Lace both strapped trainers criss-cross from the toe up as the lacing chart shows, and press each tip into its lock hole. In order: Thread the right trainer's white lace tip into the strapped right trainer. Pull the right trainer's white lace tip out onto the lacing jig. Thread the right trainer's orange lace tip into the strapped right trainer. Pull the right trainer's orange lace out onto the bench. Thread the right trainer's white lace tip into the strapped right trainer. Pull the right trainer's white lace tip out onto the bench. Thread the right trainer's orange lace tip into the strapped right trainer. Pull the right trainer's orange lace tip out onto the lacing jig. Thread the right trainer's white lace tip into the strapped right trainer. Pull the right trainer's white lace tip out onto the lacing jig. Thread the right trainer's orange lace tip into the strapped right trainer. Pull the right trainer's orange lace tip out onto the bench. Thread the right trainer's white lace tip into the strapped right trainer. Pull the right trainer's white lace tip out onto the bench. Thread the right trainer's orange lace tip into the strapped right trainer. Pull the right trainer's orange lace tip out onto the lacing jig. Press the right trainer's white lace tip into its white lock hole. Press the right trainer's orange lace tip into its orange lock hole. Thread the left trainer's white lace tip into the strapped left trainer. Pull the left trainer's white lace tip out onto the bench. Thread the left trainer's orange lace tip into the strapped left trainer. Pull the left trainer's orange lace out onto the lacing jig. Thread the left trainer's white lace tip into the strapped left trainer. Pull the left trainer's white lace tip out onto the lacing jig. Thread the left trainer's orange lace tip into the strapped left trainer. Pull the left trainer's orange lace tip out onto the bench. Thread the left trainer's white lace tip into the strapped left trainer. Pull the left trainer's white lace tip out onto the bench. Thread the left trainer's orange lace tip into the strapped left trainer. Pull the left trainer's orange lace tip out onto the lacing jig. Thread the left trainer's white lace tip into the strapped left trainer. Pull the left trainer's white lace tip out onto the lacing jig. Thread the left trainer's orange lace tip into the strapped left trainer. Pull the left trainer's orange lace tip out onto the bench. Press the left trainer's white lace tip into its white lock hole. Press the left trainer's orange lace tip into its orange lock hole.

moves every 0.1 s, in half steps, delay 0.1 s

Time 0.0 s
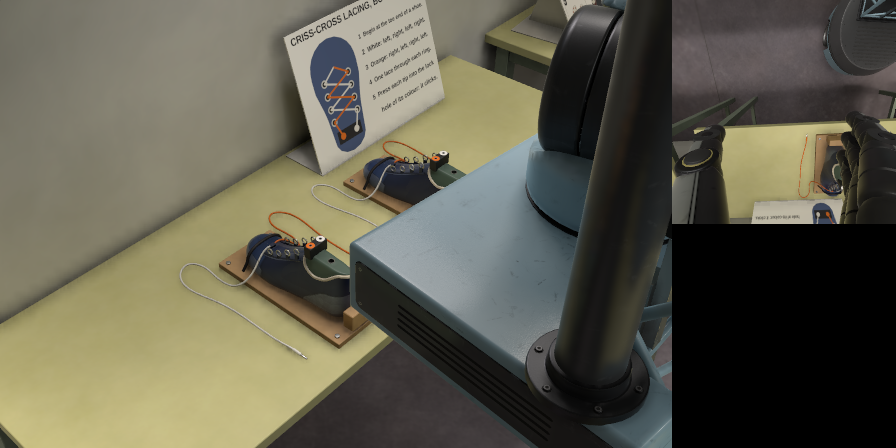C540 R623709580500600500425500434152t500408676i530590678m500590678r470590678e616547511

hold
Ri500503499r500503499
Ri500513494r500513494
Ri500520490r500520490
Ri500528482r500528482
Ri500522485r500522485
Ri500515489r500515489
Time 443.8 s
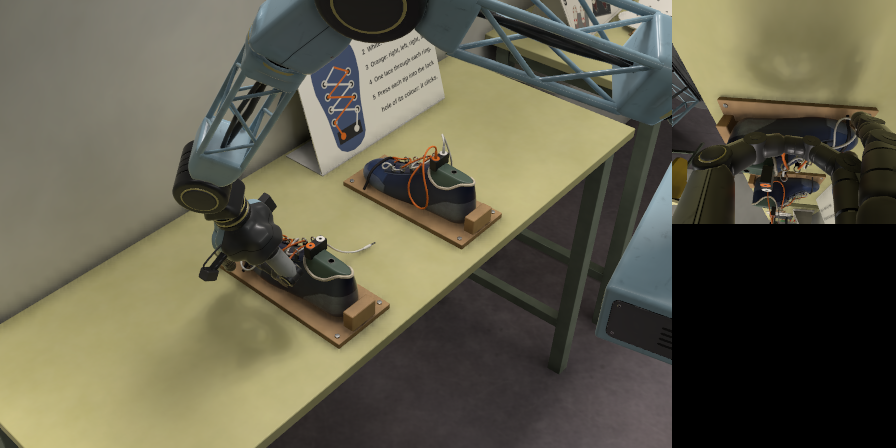C540 R470750518529593525427504569000t500491657i530596676m500505659r470597675e509593464

R444520475492512521500t500503498i500510495m500495498r500510495
R439522474493514520500t500502499i500510494m500498499r500511494
R438524473496514519500i500510494r500510494
R436524475497514520500i500508495r500508495
R438524476497514520500i500506496m500496498r500505496
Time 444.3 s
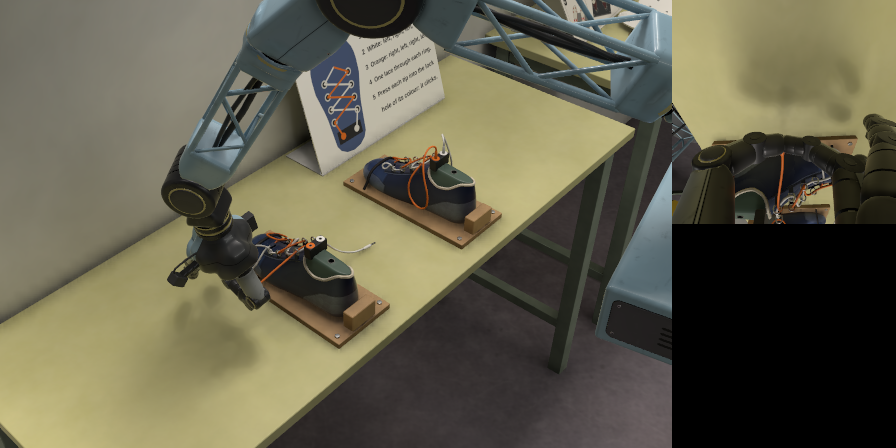C540 R455755511513598516435497576000t500490658i530610668m500506659r470610668e508596468

R438522476497514520500r500503497
R439524474497514520500i500502498r500502498
R442524474500512520500
R450524480500512520500
R478522493499508514500
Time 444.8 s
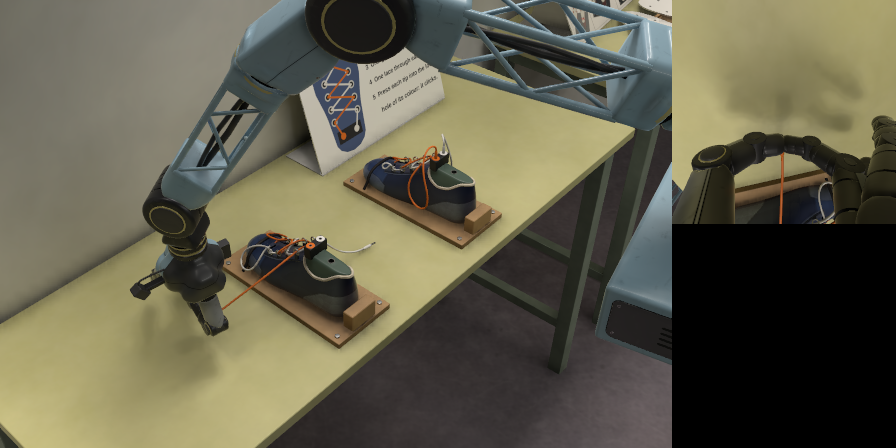C540 R438762504499599513446488583000t500490658i530615664m500506659r470616664e506603467

R506520509500504510500
R528516519
R542516521
R544516525
R541520526500502500500
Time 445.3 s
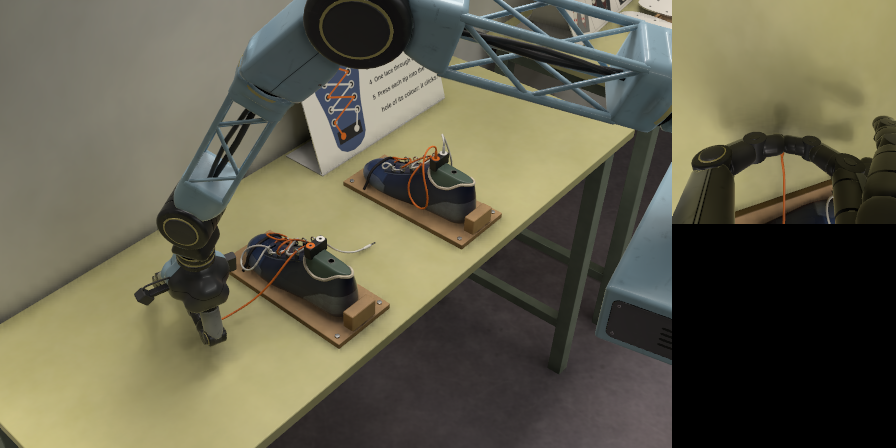C540 R440767506492599514450484585000t500490658i530616664m500506659r470616663e506604469

R530522517
R518524509
R509516504
R503506502
hold
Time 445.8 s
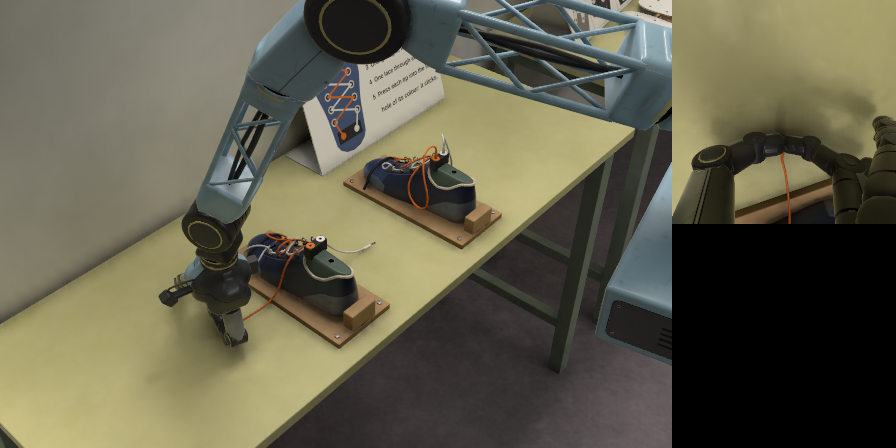C540 R446772510492599514451484586000t500490658i530616664m500506659r470616663e506605473

hold
Rt500501499m500498499
Rt500501500m500499500
Rt500499500m500501500
Rt500499500
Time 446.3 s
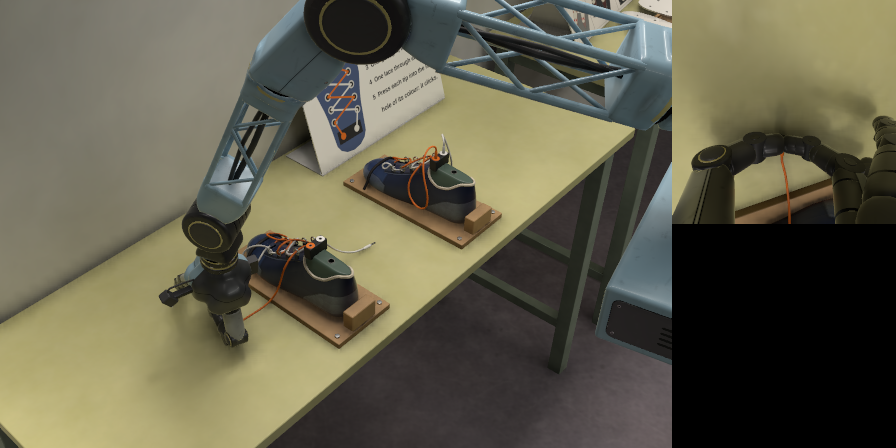C540 R447772510492599514451484586000t500490658i530616664m500506659r470616663e506605473

Rt500498500m500502500
Rt500498500m500502500
Rt500494500m500506500
Rt500488500i500504497m500510500r500504497
Rt500488500i500506495r500506495
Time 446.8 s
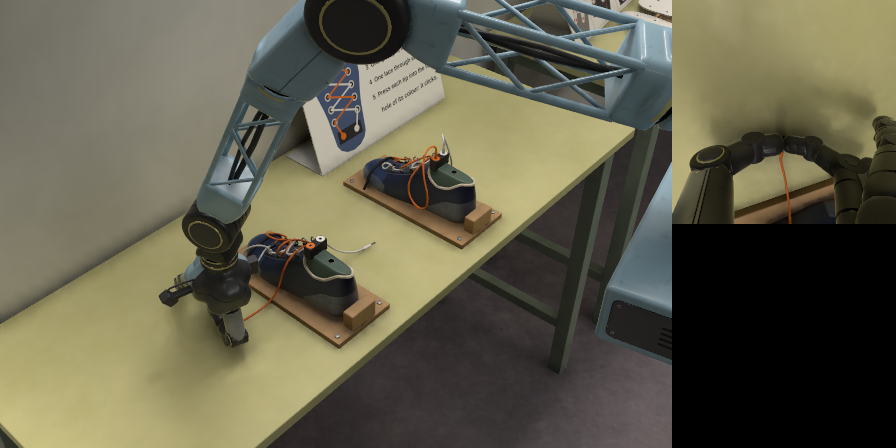C540 R446772510492599514451484586000t500488657i530616664m500508660r470616663e506605473

Rt500489501i500507495r500507495
Ri500505496r500505496
Rm500500501r500503498
Rt500497502i500501499
Rt500498502i500503497r500502498
